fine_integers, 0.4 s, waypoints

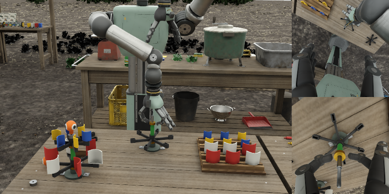R 505 93 966, 0 0 -100, 36 93 0, 36, tips 0 -28 129, 23 95 136, 0 26 131, -23 99 132. L 344 128 1339, 0 -1 -100, 38 -93 1, 126, tips 0 76 145, 23 -74 147, 0 -74 146, -23 -74 146. Base. Camera 1872 167 1550, -95 -7 -31, -8 100 1
50540,9269,96596,-5705,-30889,37,3610,0,-2782,12894,2303,9482,13586,0,2598,13083,-2303,9898,13229,34409,12776,133870,30777,6029,-18,12610,0,7597,14512,2303,-7391,14679,0,-7418,14644,-2303,-7393,14640,0,0,0

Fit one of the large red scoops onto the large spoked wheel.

51605,8283,101500,-6383,-30762,-87,3565,0,-2802,12919,2303,10054,13050,0,2664,13013,-2303,10187,12991,35988,13936,132126,29913,9226,126,10703,0,6204,14556,2303,-6010,14709,0,-5992,14676,-2303,-5973,14669,12,17,1
